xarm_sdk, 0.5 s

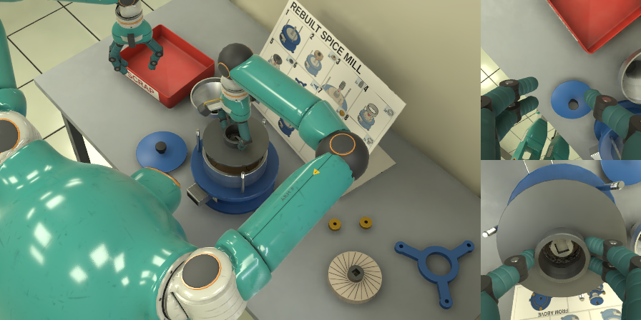R 426 11 192, 0 0 -100, 47 88 0, 49, tips 0 -34 145, 12 32 147, -12 34 147. L 442 318 204, 0 1 -100, 66 -75 -1, 48, tips 0 33 146, 12 -32 146, -12 -32 146. Base. Camera -293 -529 1382, 46 34 -82, 60 -80 1
right.set_servo_cartesian([426.5, 11.3, 192.4, -179.9, -0.2, 151.9])
right.set_gripper_position(333)
right.move_thumb(0.0, -33.6, 145.2)
right.move_index(11.5, 32.2, 146.6)
right.move_middle(-11.5, 33.6, 146.6)
left.set_servo_cartesian([441.7, 317.7, 204.1, -179.7, -0.5, 41.0])
left.set_gripper_position(325)
left.move_thumb(0.0, 33.4, 145.5)
left.move_index(11.5, -31.9, 146.5)
left.move_middle(-11.5, -31.9, 146.2)
base.move(0.0, 0.0, 0.0)

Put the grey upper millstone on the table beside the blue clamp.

right.set_servo_cartesian([433.9, -31.6, 250.9, -179.9, -0.2, 151.9])
right.set_gripper_position(233)
right.move_thumb(0.0, 1.1, 131.6)
right.move_index(11.5, 3.2, 137.5)
right.move_middle(-11.5, 4.3, 137.9)
left.set_servo_cartesian([441.1, 317.6, 203.1, -179.6, -0.4, 41.0])
left.set_gripper_position(329)
left.move_thumb(0.0, 33.9, 145.6)
left.move_index(11.5, -32.3, 146.6)
left.move_middle(-11.5, -32.3, 146.2)
base.move(-0.1, 0.1, 0.0)
